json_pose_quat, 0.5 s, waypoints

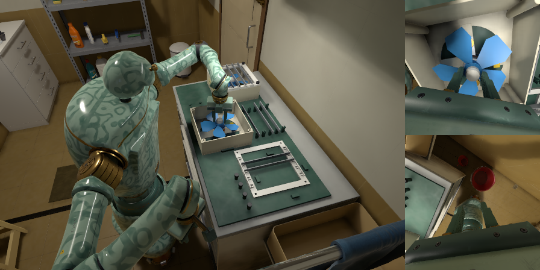R 390 -340 995, 0 0 -100, -41 -91 0, 38. L 429 217 917, 0 0 -100, 100 0 0, 40. Base. Camera 488 -575 1659, -12 67 -73, 99 14 -4
{"right": {"position": [0.390, -0.340, 0.995], "rotation": [0.002, 0.978, -0.207, 0.002], "gripper": 0.038}, "left": {"position": [0.429, 0.217, 0.917], "rotation": [0.000, 0.707, 0.707, 0.000], "gripper": 0.040}, "base": [0.000, 0.000, 0.000]}

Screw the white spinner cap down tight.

{"left": {"position": [0.428, 0.217, 0.918], "rotation": [0.000, 0.199, 0.980, 0.001]}}
